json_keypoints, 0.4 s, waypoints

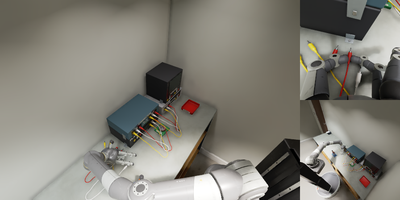R 674 -255 13, -30 -63 -72, -93 36 7, 4, tips 0 -16 158, 30 121 160, 0 11 160, -30 125 157. Base. Camera 378 272 1017, 11 -74 -67, -99 -14 -1
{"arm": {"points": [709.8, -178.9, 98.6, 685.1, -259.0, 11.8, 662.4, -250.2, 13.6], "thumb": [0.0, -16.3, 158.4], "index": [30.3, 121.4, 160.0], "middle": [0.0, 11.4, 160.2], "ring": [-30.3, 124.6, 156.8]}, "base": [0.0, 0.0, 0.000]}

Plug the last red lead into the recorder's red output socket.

{"arm": {"points": [706.7, -178.1, 94.2, 682.9, -259.2, 8.5, 664.2, -252.2, 9.3], "thumb": [0.0, 7.1, 141.3], "index": [30.3, 107.5, 170.2], "middle": [0.0, -22.1, 134.2], "ring": [-30.3, 110.4, 167.9]}}
